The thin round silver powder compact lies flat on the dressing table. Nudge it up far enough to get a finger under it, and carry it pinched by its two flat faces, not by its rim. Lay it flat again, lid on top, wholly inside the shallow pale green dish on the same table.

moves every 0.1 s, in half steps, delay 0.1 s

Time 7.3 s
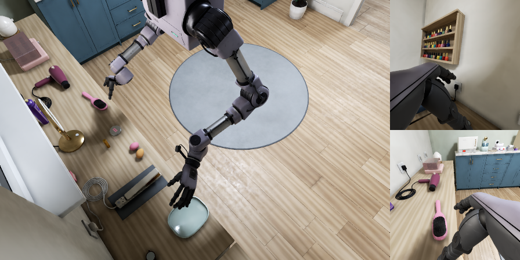C557 R355792510449581472463508593096t515488623i526605624m505606625r484606622l460602603e438715555 L461761342433557452475543587096t515512623i526395624m505394625r484394622l460398603e548712429

hold
Rt507504501i500503499m500501500
Rt537527501i501509496m500509499r500504499
Rt558557487i503525486m500522495r499514495l499505497
Rt551582467i504532477m500539482r497528485l498510493
Rt512589453i504530475m500536479r497531480l496517486
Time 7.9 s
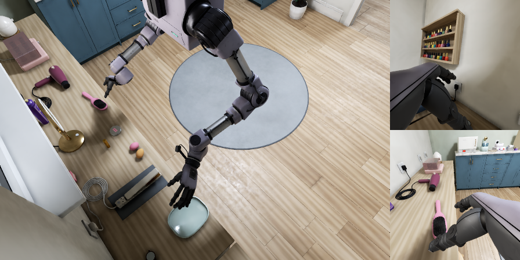C557 R355792510449581472463508593090t550511624i527614621m505616624r483611620l460603603e438715555 L461761342433557452475543587096t515512623i526395624m505394625r484394622l460398603e548712429

Rt487563463i502516485l496517484
Ri501505495m500508493r499509492l498508493
Rt487510495i500499501m500499501r500503497l499502497
Rt494494506i497474519m500472518r501490508l500498502
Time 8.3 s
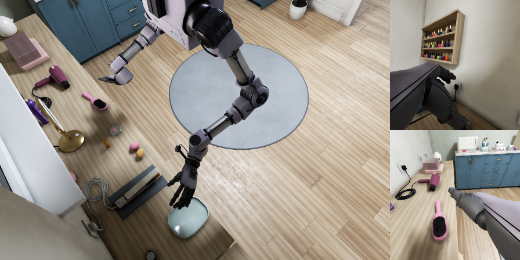C557 R355792510449581472463508593033t564598577i530640601m505651604r480641601l456621587e438715555 L461761342433557452475543587096t515512623i526395624m505394625r484394622l460398603e548712429

Rt492479512i494441528m500426517r505451520l505476515
Rt482465512i492419520m500401481r508410500l514436510
Rt470456502i493432506m500423454r507413461l516422478
Rt469462494m500465454r504448447l511445459
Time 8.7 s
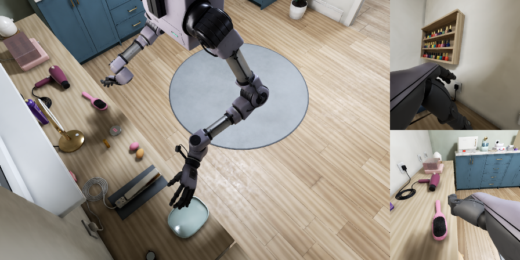C557 R355792510449581472463508593000t552583587i524588629m505579621r485592620l462593604e438715555 L461761342433557452475543587096t515512623i526395624m505394625r484394622l460398603e548712429

Rt481478494m500493478l504479464
Rt491491497
Rt497498498i500497499r500500496l500499494
R501494498506494502500t498498499i500500501m500500499
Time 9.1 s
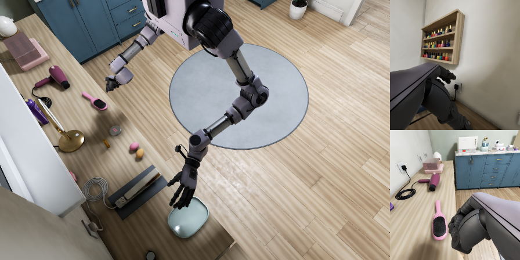C557 R355792510449581472463508593000t524547583i521549625m505544575r489540568l473537563e438715555 L461761342433557452475543587096t515512623i526395624m505394625r484394622l460398603e548712429

R501486498514486505500
R502480497520478510500t499498499i500498499
R504476495524474511500t499499498i500498499
R504472495524474511500
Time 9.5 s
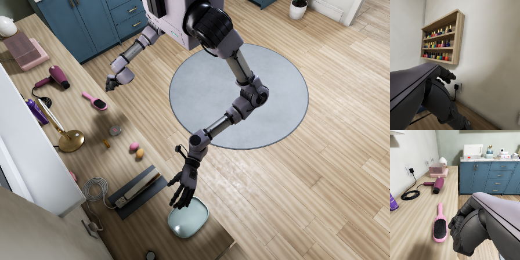C557 R355789510448582475455499589000t522544582i520548625m505544574r489540566l473537560e441715555 L461761342433557452475543587096t515512623i526395624m505394625r484394622l460398603e548712429

R504472495526474512500
R504474495526472512500i500502501
R504474495524472511500i500502501
R502474497524472511500
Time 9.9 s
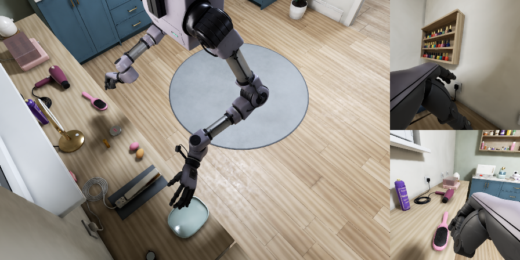C557 R356784509446582480439479576000t521543581i520545624m505544574r489540566l473537560e447714555 L461761342433557452475543587096t515512623i526395624m505394625r484394622l460398603e548712429

R504474495526474512500
R504474495526474512500i500501500
R504474495526472512500
R502474497526472512500
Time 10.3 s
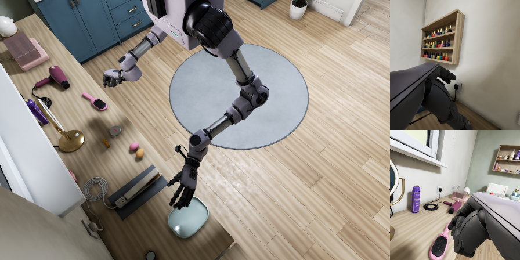C557 R356778508444581484428461557000t521544580i520546624m505544574r489540566l473537560e452713556 L461761342433557452475543587096t515512623i526395624m505394625r484394622l460398603e548712429

R504474495524474511500
R504474495524472511500i500502501
R504474495524472511500
R504474498524474511500
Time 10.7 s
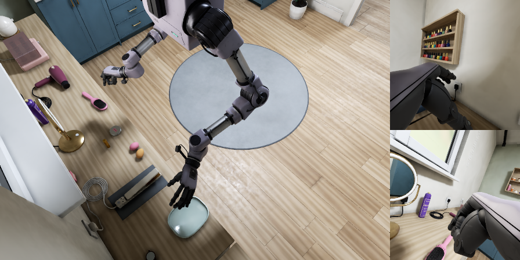C557 R357772507440579488422446532000t521543580i520545624m505544574r489540566l473537560e455710560 L461761342433557452475543587096t515512623i526395624m505394625r484394622l460398603e548712429

R504476495524474511500
R502478497522474511500
R502478497520476510500
R504480498518480509500
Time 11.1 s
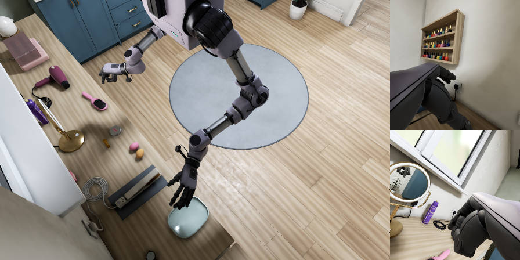C557 R357767507436577490423437507000t521544580i520547624m505544574r489540566l473537560e457707564 L461761342433557452475543587096t515512623i526395624m505394625r484394622l460398603e548712429

R501484498517484507500
R501490498511488506500
hold
hold
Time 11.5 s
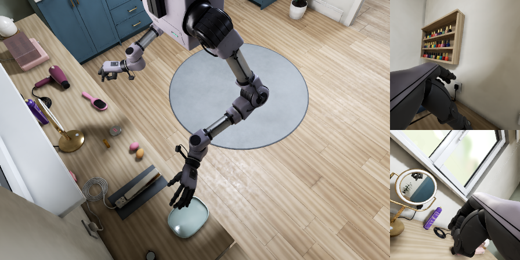C557 R358763506434574491426433490000t521544580i520547624m505544574r489540566l473537560e457704568 L461761342433557452475543587096t515512623i526395624m505394625r484394622l460398603e548712429

hold
B498499504
B493497514
B485495529
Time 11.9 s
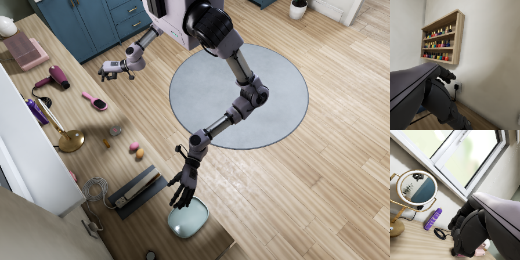C557 R358763506434574490427433489000t521544580i520547624m505544574r489540566l473537560e457704568 L461761342433557452475543586096t515512623i526395624m505394625r484394622l460398603e549712429

B477492543
B471489556
B467486565
B464485571
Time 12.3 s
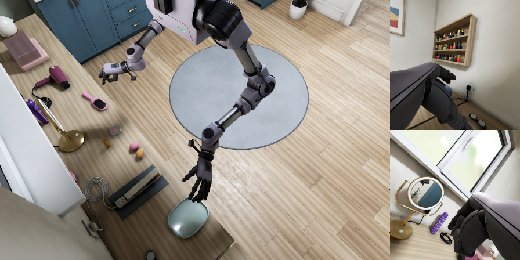C557 R360763500435574483428433481000t521544580i520547624m505544574r489540566l473537560e452704573 L482761349439557445465543583096t515512623i526395624m505394625r484394622l460398603e559712446

B461484576
B461484576
B462485574
B465486568
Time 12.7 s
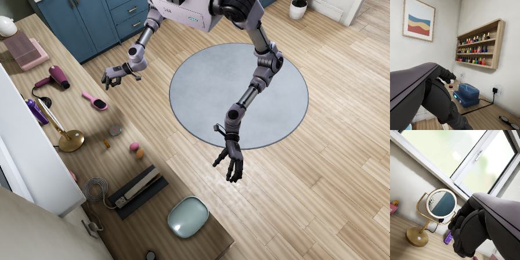C557 R367764490440574469434433466000t521544580i520547624m505544574r489540566l473537560e441705581 L518761369452557433448543574096t515512623i526395624m505394625r484394622l460398603e572712479

B470488559
B475490549
B481493537
B488496523
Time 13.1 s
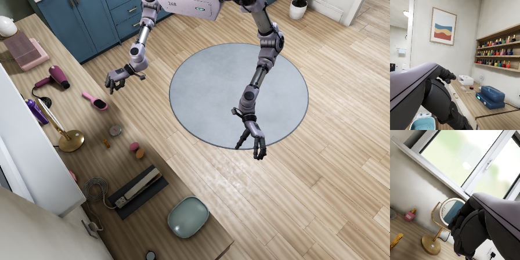C557 R374763483447574459441433455000t521544580i520547624m505544574r489540566l473537560e430705585 L544761390465557426436543563096t515512623i526395624m505394625r484394622l460398603e578712509

hold
hold
hold
hold
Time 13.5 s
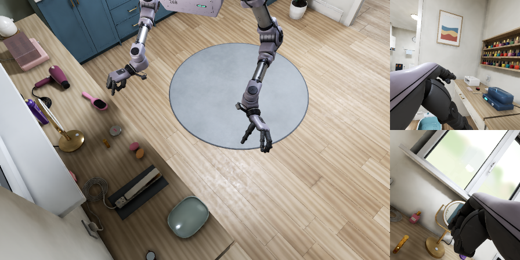C557 R375763481449574457443433452000t521544580i520547624m505544574r489540566l473537560e428704586 L549761396468557424433543560096t515512623i526395624m505394625r484394622l460398603e578712516

hold
hold
R500502500 L500502500
R500508500e500508500 L500508500e500508500
R500520500e500522500 L500520500e500522500
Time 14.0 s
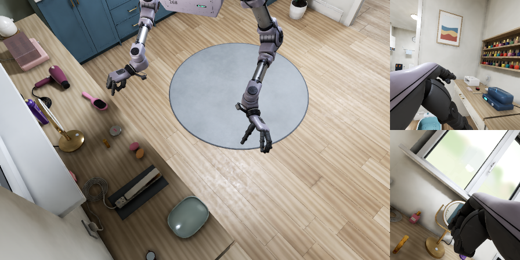C557 R375764481449574457443433452000t521544580i520547624m505544574r489540566l473537560e428704586 L549762396468557424433543561096t515512623i526395624m505394625r484394622l460398603e578712515

R500534500e500536500 L500534500e500536500
R500546500e501544498 L500546500e497544500
R500554500e506548495 L500556500e493548500
R500548500e505544496 L500548500e496544499
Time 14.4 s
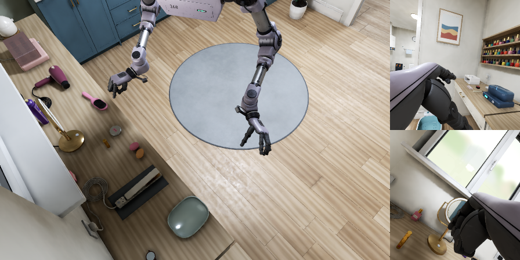C557 R375771481449574457443433452000t521544580i520547624m505544574r489540566l473537560e428711586 L549769396468557424433543560096t515512623i526395624m505394625r484394622l460398603e578718515

R500544500e501542498 L500544500e498542499
R500542500e500542500 L500542500e500542500
R500544500e500542500 L500542500e500542500
R500542500e500542500 L500540500e500542500
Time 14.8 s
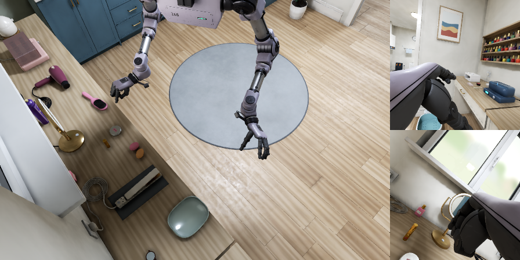C557 R375780481449574457443433452000t521544580i520547624m505544574r489540566l473537560e429720585 L549779396468557424433543560096t515512623i526395624m505394625r484394622l460398603e577728515

R500542500e500542500 L500542500e500542500
R500540500e499542502 L500542500e500542500
R500538500e499540502 L500538500e503540500
R500540500e499540502 L500538500e503540500
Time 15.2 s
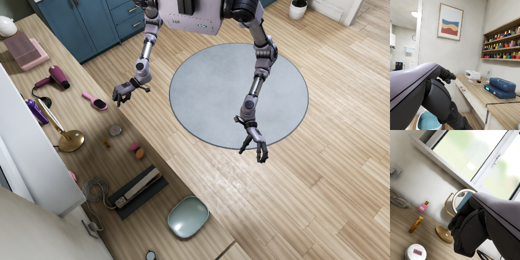C557 R375789481449574457443433452000t521544580i520547624m505544574r489540566l473537560e429729585 L549788396468557424433543560096t515512623i526395624m505394625r484394622l460398603e577737515

R500540500e499540502 L500540500e500540500
R500542500e499542502 L500542500e500542500
R500536500e498540503 L500538500e504540501
R500526500e492534507 L500526500e510536500
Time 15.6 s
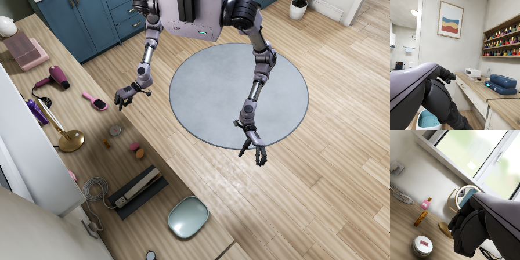C557 R375798481449574457443433452000t521544580i520547624m505544574r489540566l473537560e429738585 L549796396468557424433543560096t515512623i526395624m505394625r484394622l460398603e577745515

R500514500e494518505 L500512500e507520500
R500504500
hold
L500502500
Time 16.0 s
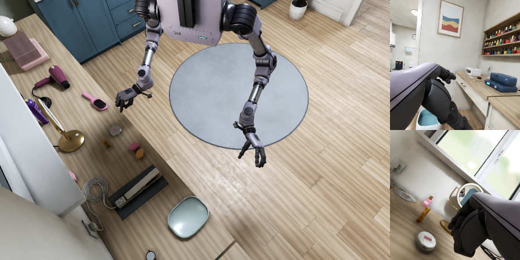C557 R375801481448574457443433453000t521544580i520547624m505544574r489540566l473537560e427743586 L549799396468557424433543560096t515512623i526395624m505394625r484394622l460398603e578750515

hold
hold
R484510485
R462520467501500498500
R449530455501498498500
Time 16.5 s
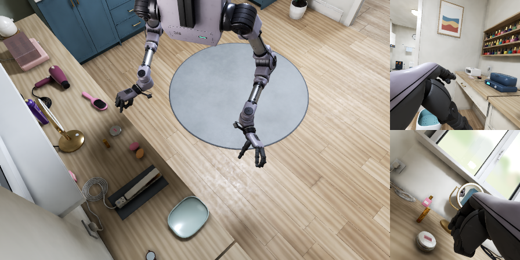C557 R374802481449574457443433452000t521544580i520547624m505544574r489540566l473537560e427743585 L549800396468557424433543561096t515512623i526395624m505394625r484394622l460398603e578750515

R447540454502498497500
R457552463
R469556472
R479554482
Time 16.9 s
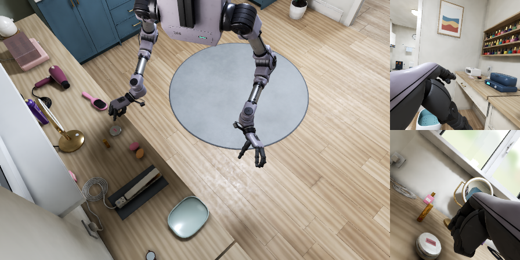C557 R364811471450575457443434451000t521544580i520547624m505544574r489540566l473537560e418749574 L549800396468557424433543560096t515512623i526395624m505394625r484394622l460398603e578750515

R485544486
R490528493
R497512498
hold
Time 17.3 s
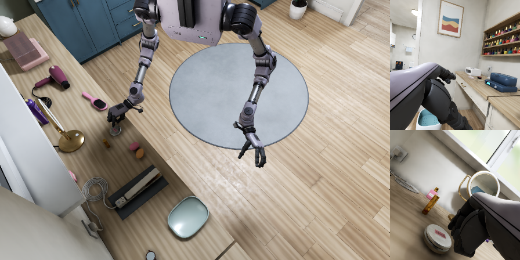C557 R360820468450575457443434451000t521544580i520547624m505544574r489540566l473537560e420753566 L549800396468557424433543560096t515512623i526395624m505394625r484394622l460398603e578750515

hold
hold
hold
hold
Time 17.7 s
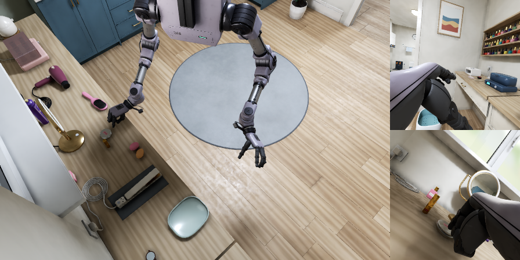C557 R360820468450576457442434451000t521544580i520547624m505544574r489540566l473537560e420753566 L549800396468557424433543560096t515512623i526395624m505394625r484394622l460398603e578750515

hold
R477500491
R453500483
R442498477
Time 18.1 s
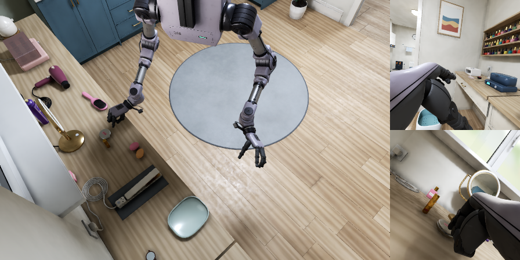C557 R359820468450576457442435451000t521544580i520547624m505544574r489540566l473537560e419753565 L549800396468557424433543561096t515512623i526395624m505394625r484394622l460398603e578750515

R447500481
R458502486500502500500
R467500488
R480500493
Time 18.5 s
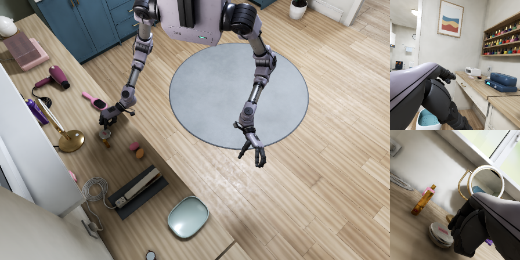C557 R348820464450575457442434451000t521544580i520547624m505544574r489540566l473537560e411753560 L549800396468557424433543561096t515512623i526395624m505394625r484394622l460398603e578750515

hold
hold
hold
R498512489
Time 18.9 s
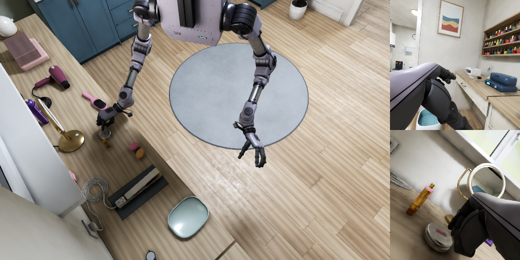C557 R345820463450575458442434452000t521544580i520547624m505544574r489540566l473537560e409753558 L549800396468557424433543561096t515512623i526395624m505394625r484394622l460398603e578750515

R497526483502498501500
R499528484
R502524494
R507514508
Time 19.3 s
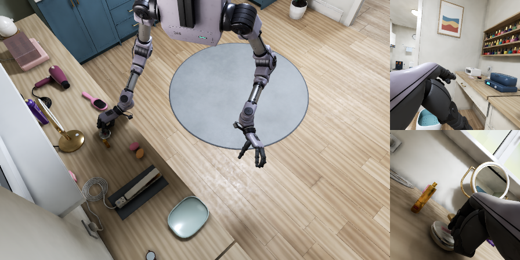C557 R345824460450575457443434451000t521544580i520547624m505544574r489540566l473537560e411755553 L549800395468557424433543560096t515512623i526395624m505394625r484394622l460398603e578750515

R515506514
R528504526
R541504535i500497499
R548504543
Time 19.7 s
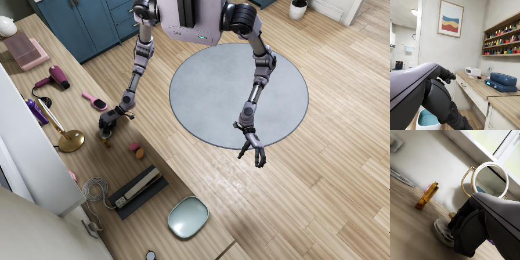C557 R348825462450575457443434451000t521544580i521550625m505544574r489540566l473537560e413756555 L549800395468557424433543560096t515512623i526395624m505394625r484394622l460398603e578750515

R549504544i500496499
R552504544i500495498
R552504544
R551504545
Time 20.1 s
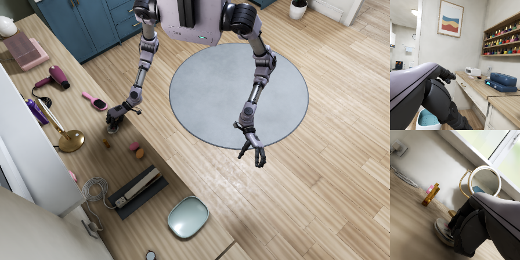C557 R358825471450575458443434451000t521544580i521550625m505544574r489540566l473537560e421754563 L549800395468557424433543560096t515512623i526395624m505394625r484394622l460398603e578750515

R549504544i500497499
R546504539
R541504535i500496499
R531502528i499494498
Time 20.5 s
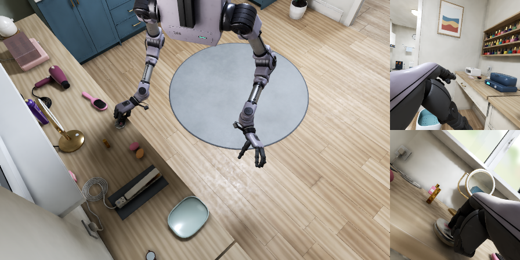C557 R367826479450575458443434451000t521544580i521551626m505544574r489540566l473537560e429752570 L549800396468557424433543561096t515512623i526395624m505394625r484394622l460398603e578750515

R525502523i499493497
R518504516i499491497
R513504512
R508500509i499492497
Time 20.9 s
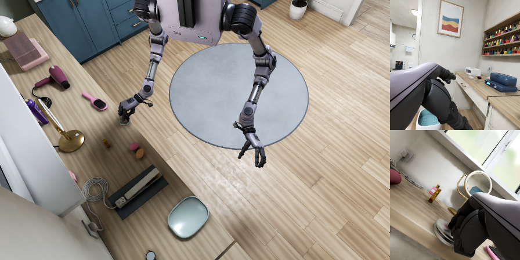C557 R373825483450575457443434451000t521544580i521549625m505544574r489540566l473537560e433751574 L549800396468557424433543560096t515512623i526395624m505394625r484394622l460398603e578750515

R504498505
R502492504
R503484502
R513474510499500502500i500496498
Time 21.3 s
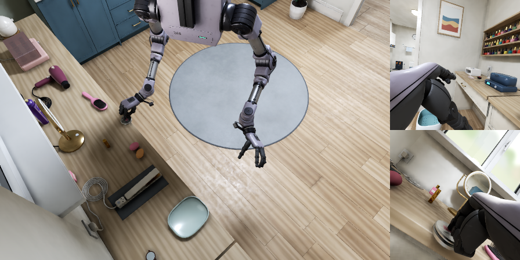C557 R374825484450575458443434451000t521544580i520544623m505544574r489540566l473537560e434750575 L549800396468557424433543560096t515512623i526395624m505394625r484394622l460398603e578750515

R521470518496500502500i500501500
R533480527495500504500i500503501
R539490529494500508500i500506503
R539496524494500508500
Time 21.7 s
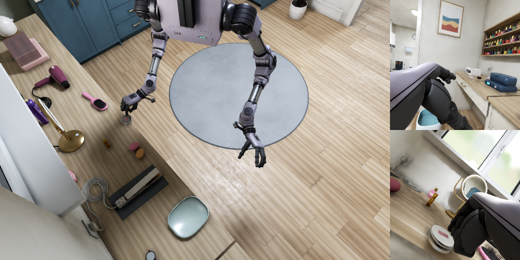C557 R378819488449574456444433452000t521544580i520543623m505544574r489540566l473537560e438747580 L549800396468557424433543561096t515512623i526395624m505394625r484394622l460398603e578750515

R533498519494500505500
R517500510495500504500
R505500504
hold
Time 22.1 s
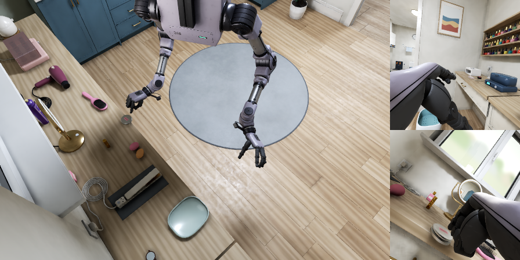C557 R384819492446570453447428455000t521544580i520546624m505544574r489540566l473537560e447746580 L549800396468557424433543560096t515512623i526395624m505394625r484394622l460398603e578750515

hold
Ri500502501
Rt500501507i501510503m500500504
Rt498493528i503529505m500505522
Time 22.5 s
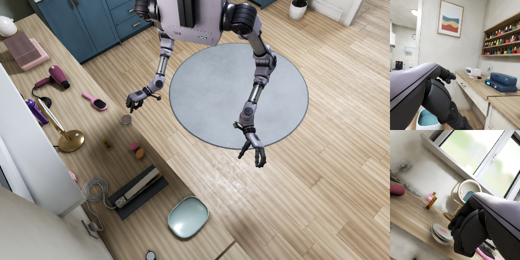C557 R384819492445569453447428455000t521544580i520547624m505544574r489540566l473537560e447746580 L549800396468557424433543560096t515512623i526395624m505394625r484394622l460398603e578750515

Rt496469542i504545503m500523542
Rt494446534i504543499m500554544
Rt496455518i503533495m500556529
Rt498471502m500538509
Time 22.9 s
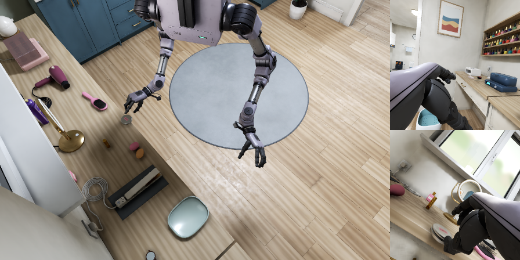C557 R384819492445569453447428455063t516507624i525593628m505578622r489540566l473537560e447746580 L549800396468557424433543560096t515512623i526395624m505394625r484394622l460398603e578750515

Rt500489498m500518500
hold
Rt500497499
Rm500501500
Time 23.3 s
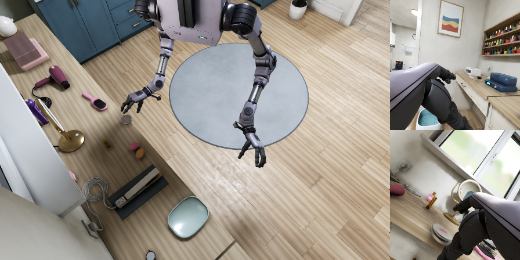C557 R384819492445569453447428455096t515489623i526602626m505606625r489540566l473537560e447746580 L549800396468557424433543561096t515512623i526395624m505394625r484394622l460398603e578750515

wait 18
R498510499500500503500t500506501i500502499m500499500
R498520499498500503500t500509502i500498500m500495500
R498526496498502503500t500511501i500495500m500492500
R498526499496502505500t500511500i499494499m500490500
